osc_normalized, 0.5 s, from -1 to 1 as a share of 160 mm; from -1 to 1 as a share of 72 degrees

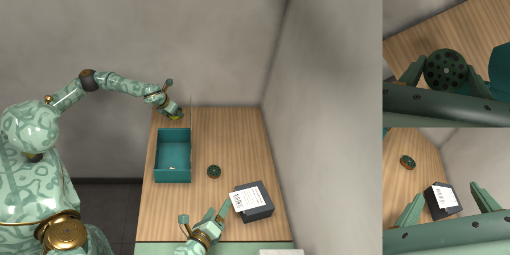R 568 -378 152, 89 42 -19, 35 -35 87, 84. L 705 102 122, 52 12 -84, 24 -97 1, 71. Base. Camera 264 -645 986, 38 54 -75, 82 -57 1

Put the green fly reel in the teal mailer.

[0.077, 0.057, -0.003, 0.238, 0.039, -0.313, -0.53, -0.210, -0.185, 0.072, 0.009, 0.003, 0.284, -0.11, 0.000, 0.000, 0.000]
